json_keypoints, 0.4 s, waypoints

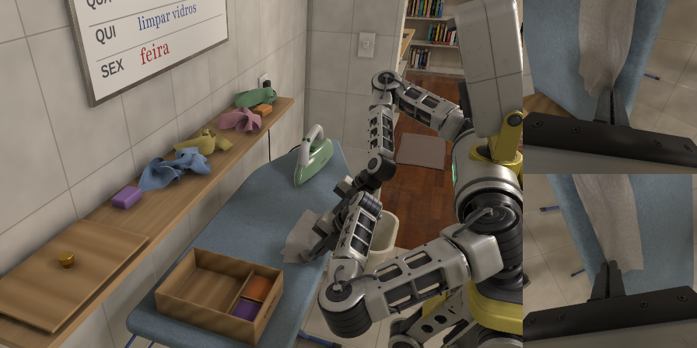R 391 -99 909, 55 9 -83, 83 -11 55, 2. L 404 79 909, 54 -3 -84, -83 10 -54, 2. Base. Camera 236 941 1653, 30 -81 -50, -94 -33 -2
{"right": {"points": [324.1, -110.0, 1008.6, 381.3, -98.2, 903.2, 399.8, -100.5, 915.4]}, "left": {"points": [339.3, 82.7, 1009.5, 395.1, 80.1, 902.7, 413.7, 77.8, 914.8]}, "base": [0.0, 0.0, 0.000]}

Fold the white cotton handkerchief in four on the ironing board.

{"right": {"points": [322.8, -110.2, 1007.2, 378.9, -98.3, 901.1, 399.5, -100.9, 914.5]}, "left": {"points": [338.3, 82.6, 1008.6, 393.1, 80.4, 901.2, 413.6, 77.9, 914.5]}}
